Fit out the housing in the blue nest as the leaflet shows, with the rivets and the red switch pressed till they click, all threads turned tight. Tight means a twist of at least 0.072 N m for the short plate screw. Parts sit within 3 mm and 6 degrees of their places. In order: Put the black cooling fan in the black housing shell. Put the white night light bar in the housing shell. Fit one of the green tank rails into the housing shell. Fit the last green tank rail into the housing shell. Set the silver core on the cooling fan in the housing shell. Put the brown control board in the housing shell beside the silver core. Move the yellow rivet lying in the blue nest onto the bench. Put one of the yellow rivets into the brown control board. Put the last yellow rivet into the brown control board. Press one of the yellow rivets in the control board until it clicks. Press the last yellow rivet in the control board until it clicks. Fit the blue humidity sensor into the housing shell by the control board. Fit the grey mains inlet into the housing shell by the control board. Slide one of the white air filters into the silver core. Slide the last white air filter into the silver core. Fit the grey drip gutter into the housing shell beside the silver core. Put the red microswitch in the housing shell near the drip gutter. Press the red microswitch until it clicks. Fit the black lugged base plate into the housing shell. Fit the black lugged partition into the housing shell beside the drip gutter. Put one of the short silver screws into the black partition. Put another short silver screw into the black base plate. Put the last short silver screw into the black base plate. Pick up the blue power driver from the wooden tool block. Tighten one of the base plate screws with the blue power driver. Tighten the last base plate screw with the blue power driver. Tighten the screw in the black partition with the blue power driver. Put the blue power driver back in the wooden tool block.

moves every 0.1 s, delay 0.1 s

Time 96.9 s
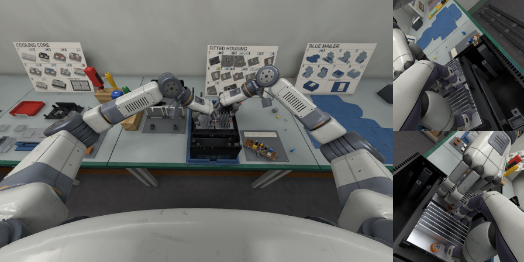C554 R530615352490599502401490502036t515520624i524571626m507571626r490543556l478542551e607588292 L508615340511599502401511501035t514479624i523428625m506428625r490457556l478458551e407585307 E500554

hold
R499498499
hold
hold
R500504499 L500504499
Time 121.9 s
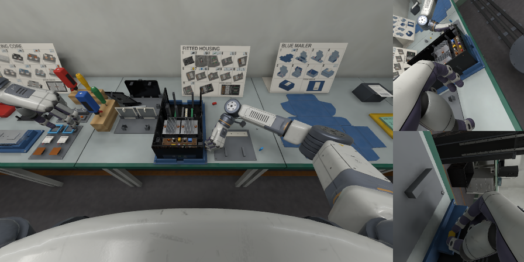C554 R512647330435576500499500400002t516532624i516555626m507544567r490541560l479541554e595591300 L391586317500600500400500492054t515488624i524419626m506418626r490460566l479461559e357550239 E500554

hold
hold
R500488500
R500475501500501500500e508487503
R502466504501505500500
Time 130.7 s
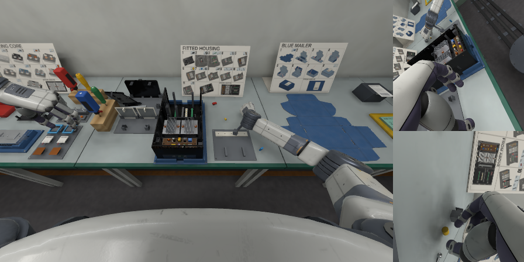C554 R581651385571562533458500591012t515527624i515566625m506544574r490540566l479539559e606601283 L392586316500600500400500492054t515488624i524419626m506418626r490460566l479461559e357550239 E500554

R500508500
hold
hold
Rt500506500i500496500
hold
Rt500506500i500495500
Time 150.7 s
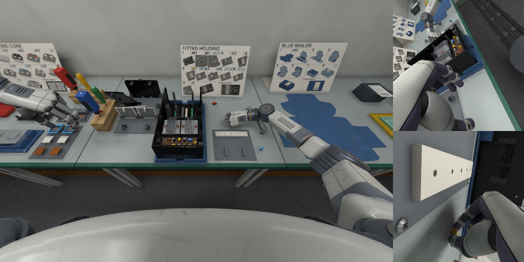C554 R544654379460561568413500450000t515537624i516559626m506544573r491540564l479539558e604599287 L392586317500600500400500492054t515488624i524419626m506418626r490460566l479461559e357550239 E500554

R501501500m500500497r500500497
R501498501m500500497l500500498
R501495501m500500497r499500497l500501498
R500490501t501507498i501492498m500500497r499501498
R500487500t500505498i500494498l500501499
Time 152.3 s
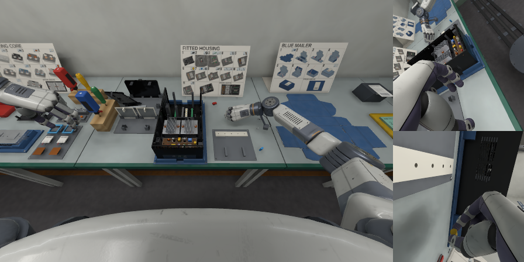C554 R544642379460561568413500450000t515536624i516559626m507544568r490542560l478540554e609593286 L392586316500600500400500492054t515488624i524419626m506418626r490460566l479461559e357550239 E500554

R496440498498502500500e517470502
R492443495496506499500e516470501
R484455490493511498500e513472501
R478467487490514498500e509475502
R475480485488516498500
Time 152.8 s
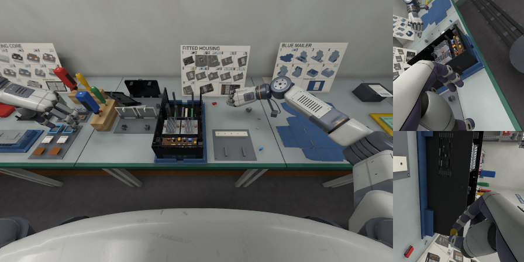C554 R541616377467565568410499457000t515536624i516559626m507544568r490542560l478540554e617580287 L392586316500600500400500492054t515488624i524419626m506418626r490460566l479461559e357550239 E500554

R475488486488517498500
R476495486488517497500
R475497486488518497500
R475498486488518498500
R475498485488518499500
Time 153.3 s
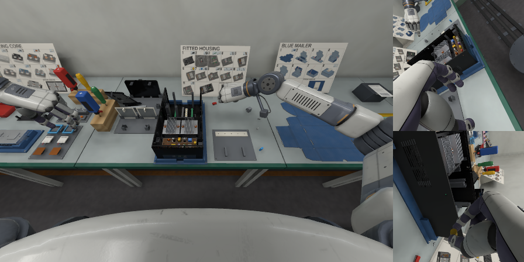C554 R531611371487578561402498481000t515536624i516559626m507544568r490542560l478540554e617571291 L392586317500600500400500492054t515488624i524419626m506418626r490460566l479461559e357550239 E500554

R476499486488517499500
R475499486488517500500
R475500486488518500500
R476499486488518501500
R476499487489518502500
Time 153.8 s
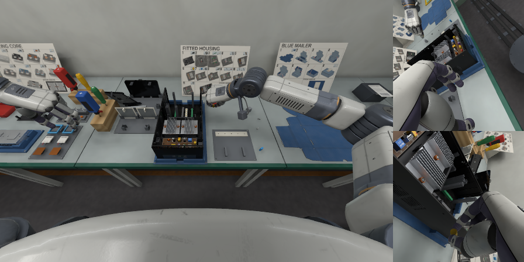C554 R518610363506590543401499515000t515536624i516559626m507544568r490542560l478540554e610568299 L392586317500600500400500492054t515488624i524419626m506418626r490460566l479461559e357550239 E500554

R476499487489518502500
R476500486488517503500
R477499486488517504500e480500513
R478500487489517504500e481500512
R478499487490517504500
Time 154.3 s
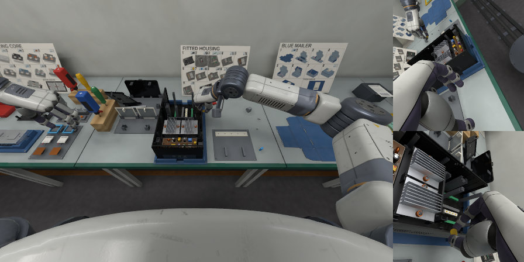C554 R506610355512597522410501544000t515536624i516559626m507544568r490542560l478540554e600569306 L392586317500600500400500492054t515488624i524419626m506418626r490460566l479461559e357550239 E500554

R478500486489517505500
R477500487490518506500
R478500487490518507500
R478500486491517508500t502506499
R479500486491517508500
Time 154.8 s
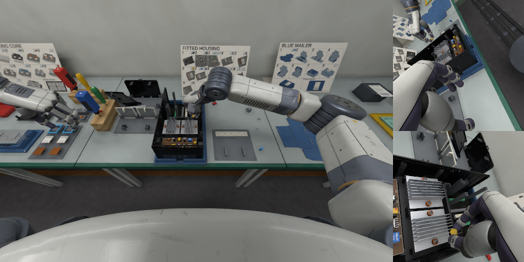C554 R495610348506600502427503568000t515536624i516559626m507544568r490542560l478540554e590572311 L392586317500600500400500492054t515488624i524419626m506418626r490460566l479461559e357550239 E500554

R478500485492517508500
R479500486493517509500
R479500485493517509500
R479501485493517510500
R479500486494517510500t500506498
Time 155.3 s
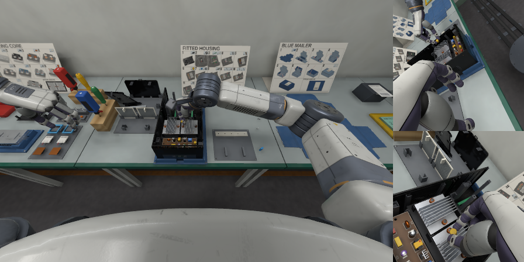C554 R484610340489599488449505586000t516536625i516559626m507544568r490542560l478540554e583578312 L392586317500600500400500492054t515488624i524419626m506418626r490460566l479461559e357550239 E500554

R479501485494518510500e485513500
R479501485495518511500
R479501484495517511500
R479502485495517511500
R480505485495517510500
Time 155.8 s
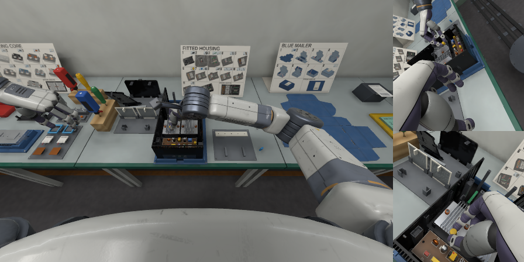C554 R472610333467593485476507597000t516536625i516559626m507544568r490542560l478540554e575585311 L392586317500600500400500492054t515488624i524419626m506418626r490460566l479461559e357550239 E500554

R480512485496516510500
R484527487497513508500
R489541492498509506500e495528484
R495542496498505503500t499506498e501522486
R499532499
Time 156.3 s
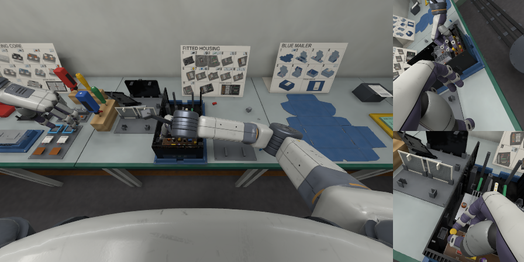C554 R463620326451586489499511599000t516536625i516559626m507544568r490542560l478540554e568598307 L392586317500600500400500492054t515488624i524419626m506418626r490460566l479461559e357550239 E500554

R500517500
R500507500
R500501500
hold
hold
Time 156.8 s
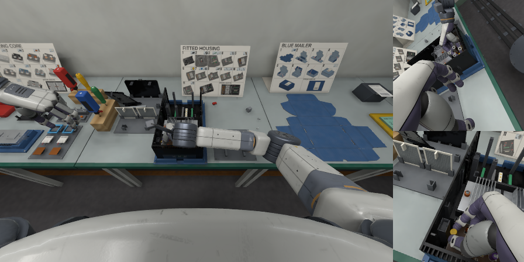C554 R463628326450586489500512599000t515536625i516559626m507544568r490542560l478540554e569602304 L392586317500600500400500492054t515488624i524419626m506418626r490460566l479461559e357550239 E500554

R500500501
R500501501
R500502501
R500503501
hold
R500502500
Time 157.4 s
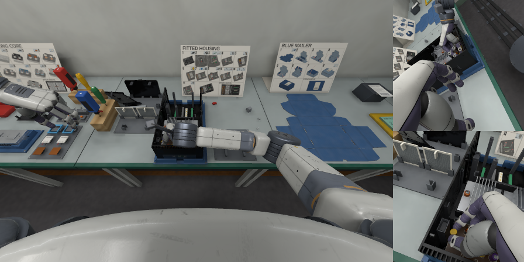C554 R463629327450586489500512599000t515536625i516559626m507544568r490542560l478540554e569602303 L392586317500600500400500492054t515488624i524419626m506418626r490460566l479461559e357550239 E500554

R500502500
hold
R500502500t500507498
Rt500508498i501493498
Ri501492498m500500499r500500499l500500499
R500502501t501509497m500500498l500501499
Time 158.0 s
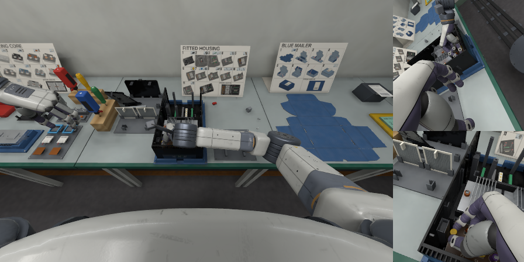C554 R463629327450586490500512599000t515537625i516559626m507544568r490542560l478540554e569602303 L392586317500600500400500492054t515488624i524419626m506418626r490460566l479461559e357550239 E500554

Rr500501498l500501498
Rm500500498
R500502500i501491497
hold
R500502499
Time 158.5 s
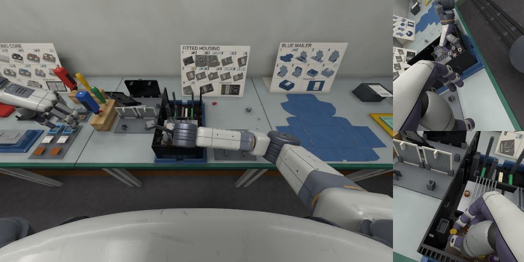C554 R463630327450586490500512599000t515537624i516559626m507544565r490542558l478541553e569602304 L392586317500600500400500492054t515488624i524419626m506418626r490460566l479461559e357550239 E500554

hold
hold
R501502499
R502502499
R502502498
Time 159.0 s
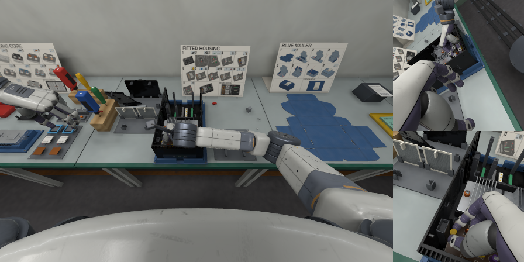C554 R463630327450586490500512599000t515537624i516558626m507544565r490542558l478541552e569602303 L392586317500600500400500492054t515488624i524419626m506418626r490460566l479461559e357550239 E500554

hold
hold
R501503499
hold
hold
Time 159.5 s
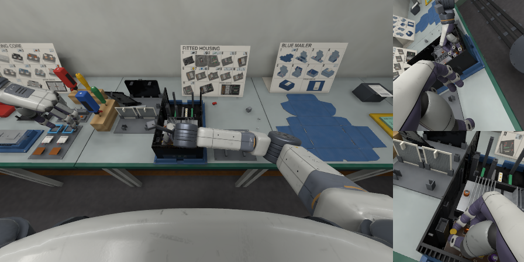C554 R463630327450586490500512599000t515537624i516558626m507544565r490542558l478541552e569602303 L392586317500600500400500492054t515488624i524419626m506418626r490460566l479461559e357550239 E500554

Rt500504499i501496499
Rt499500500i500500501
Rt500498500i500502500
Rt500496500i499504499
Rt501497499
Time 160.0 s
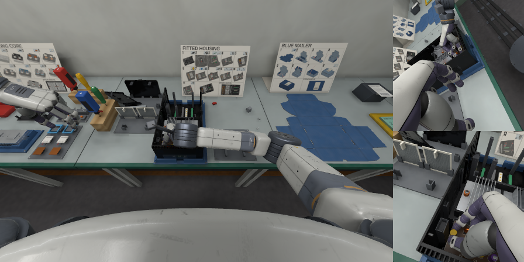C554 R463630327450586490500512599002t515535625i516559627m507544565r490542558l478541552e569602303 L392586317500600500400500492054t515488624i524419626m506418626r490460566l479461559e357550239 E500554

hold
hold
Rt500499500
R501499499
R501493499
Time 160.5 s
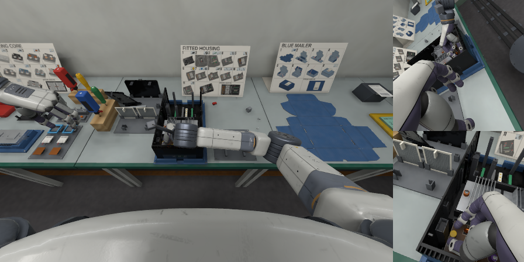C554 R463630327450586490500512599008t515531624i515563626m507544565r490542558l478541552e569602303 L392586317500600500400500492054t515488624i524419626m506418626r490460566l479461559e357550239 E500554

R501482499
R501472501m500500502r500500502l500500502e499487509
R504469505l500500503
R508475509i500499500m500499507r500497504l501498505
R509484510500500500500r500498504
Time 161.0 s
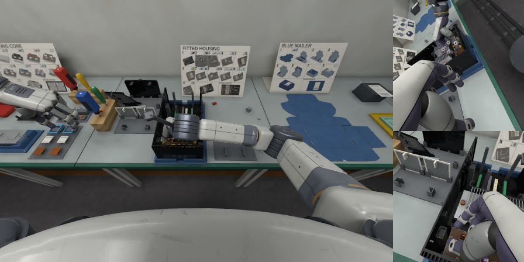C554 R465619328450586490500512599008t515531624i515564626m507544566r490542560l478541555e569598306 L392586317500600500400500492054t515488624i524419626m506418626r490460566l479461559e357550239 E500554

Rr500499504l500500502
Rm499500502r500501503l500500502
Rm499500502r500500502
Rr500500502
R500500500m500501502
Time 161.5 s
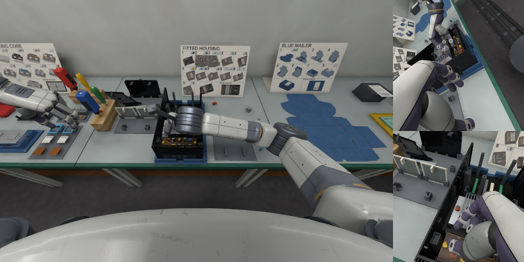C554 R466616330450586490500512599007t515531624i515563626m506543573r490541565l478539559e571596307 L392586317500600500400500492054t515488624i524419626m506418626r490460566l479461559e357550239 E500554

R501495500
R501491500
R500492500
hold
hold
hold
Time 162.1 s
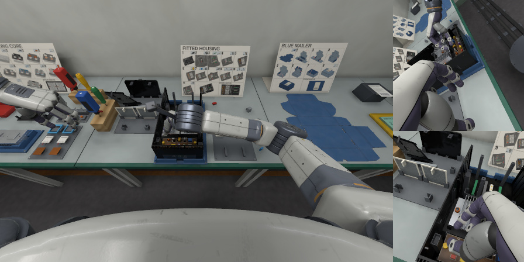C554 R466614330450586490500512599007t515531624i515562626m506544574r490540566l478539559e571595308 L392586317500600500400500492054t515488624i524419626m506418626r490460566l479461559e357550239 E500554

Rt504502501i500503500m500500501
Rt527514497i498527501m499502517r500499504l500500501
Rt545532485i501552493m498527544r498509534l500499514
Rt544547468i510568476m496579543r493551553l493521540
Rt519553458i510550474m499598513r493595531l482565537
Rt496544463i509528479m501579481r495587500l482577512
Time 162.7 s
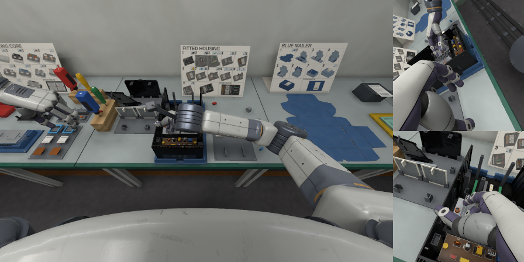C554 R466614330450586490500512599019t561560610i517615619m504574622r488551604l479540579e571595308 L392586317500600500400500492054t515488624i524419626m506418626r490460566l479461559e357550239 E500554

Rt489524480r499548482l487559486
Rt493507495i501500500m501509492l497523486
Rt497493507i494477519m499480514r500495503l499505495
Rt494479513i491445529m499428519r502456516l503479513
Rt484465511i493419521m501401485r506414496l511440509
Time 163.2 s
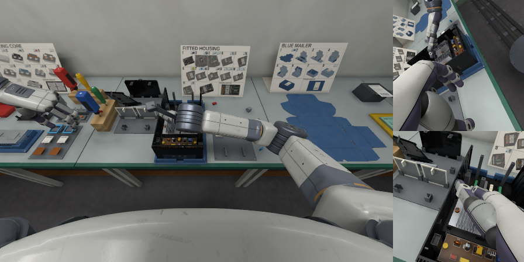C554 R466614330450586490500512599020t557598580i522628612m504637616r483632608l460618591e571595308 L392586317500600500400500492054t515488624i524419626m506418626r490460566l479461559e357550239 E500554

Rt471457501i497435507m502422457r507416459l517424480
Rt473463493m503466457r504453447l513446460
Rt481477495m501493481l509482463
Rt491490497i500496499m500498493
Rt496496498i500496499m500500495l501501494
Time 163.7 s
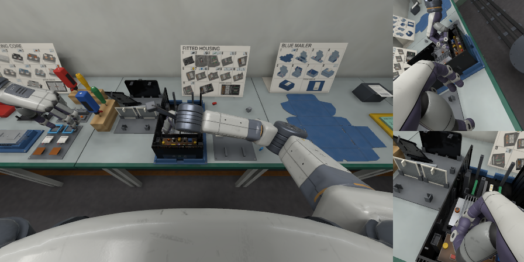C554 R466614330450586490500512599000t524547583i517553626m506544579r490541567l477538563e571595308 L392586317500600500400500492054t515488624i524419626m506418626r490460566l479461559e357550239 E500554

R500500500501498499500t498498498i501496499l500500498
R499500500502494498500
R498500500503490497500
R498500499504486496500i500499500
R498499499505483496500e506488505
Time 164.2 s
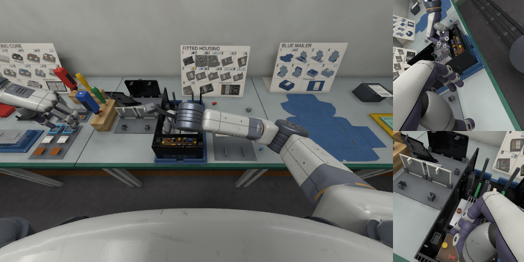C554 R466614329454588488491509599000t521545581i518548625m506544574r490541566l478539560e571594308 L392586317500600500400500492054t515488624i524419626m506418626r490460566l479461559e357550239 E500554

R497499499506482495500
R497499499506482495500
R497500498506482495500
R498499498506482496500
R498499498506482496500
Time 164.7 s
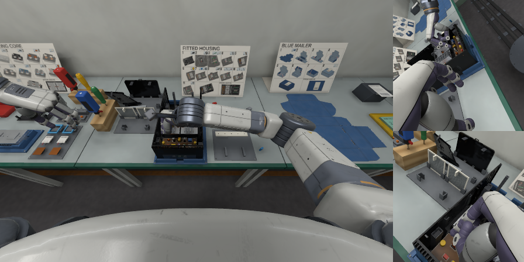C554 R465614329465592484465502593000t521544580i518547624m506544574r490541566l478539560e573588311 L392586317500600500400500492054t515488624i524419626m506418626r490460566l479461559e357550239 E500554

R498499499507482496500e504487505
R497500498507481497500
R497500498507481498500
R497500498507482498500
R498499498507482498500
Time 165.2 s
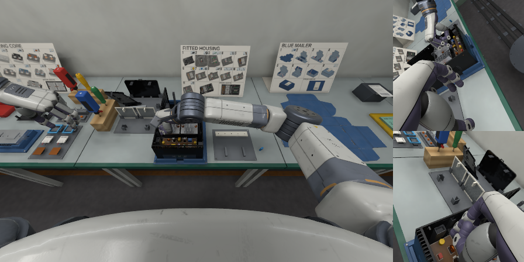C554 R464614328476596486434494575000t521544580i518547624m506544574r490541566l478539560e575583313 L392586317500600500400500492054t515488624i524419626m506418626r490460566l479461559e357550239 E500554

R498499498508482499500
R498500498508482499500
R498501498508482499500
R498504498507482499500
R499510498507483499500e502495501
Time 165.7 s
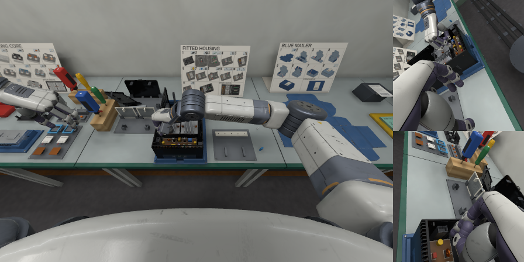C554 R464614327482598492416488553000t521544580i518547624m506544574r490541566l478539560e576579314 L392586317500600500400500492054t515488624i524419626m506418626r490460566l479461559e357550239 E500554

R499516498505487500500e502501499
R499522499e501507497
R500520499500498500500
R500511499
hold
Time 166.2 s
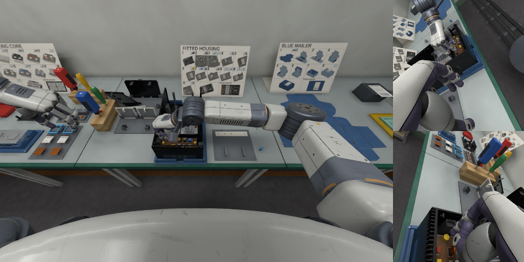C554 R463622326484599496408486536000t521544580i518547624m506544574r490541566l478539560e576580313 L392586317500600500400500492054t515488624i524419626m506418626r490460566l479461559e357550239 E500554

hold
hold
R500505501
R500509501
R500513501
R499512500
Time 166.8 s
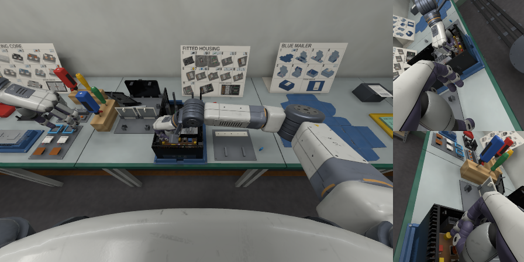C554 R463625327484599496408486536000t521544580i518547624m506544574r490541566l478539560e576581313 L392586317500600500400500492054t515488624i524419626m506418626r490460566l479461559e357550239 E500554

R499510500
R500506500
R500504500
R501504500
R501506500
